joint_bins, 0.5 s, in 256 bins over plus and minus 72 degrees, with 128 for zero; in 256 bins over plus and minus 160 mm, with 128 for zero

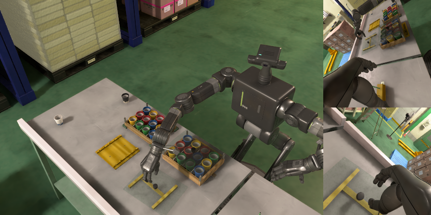R joints 86 8 -69 39 59 -62 18, 724 -87 968, 0 0 -100, 98 22 0, 37, tips 15 21 124, 23 72 125, 7 73 125, -10 40 66, -21 39 60. L joints -11 92 41 103 123 -87 -39, 353 401 1117, 0 0 -100, -50 87 0, 96, tips 15 12 123, 21 -106 124, 4 -106 125, -13 -107 122, -28 -104 102. Torso joints 282. Base. Camera 1262 687 2265, -47 -58 -66, -76 65 -4

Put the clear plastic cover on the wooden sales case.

120 128 127 131 123 134 132 98 128 128 128 128 129 128 128 128 128 128 128 128 128 128 128 128 128 128 128 128 128 128 255 128 128 128 128 128 128 128 128 128 128 128 128 128 128 128 128 128 128 128
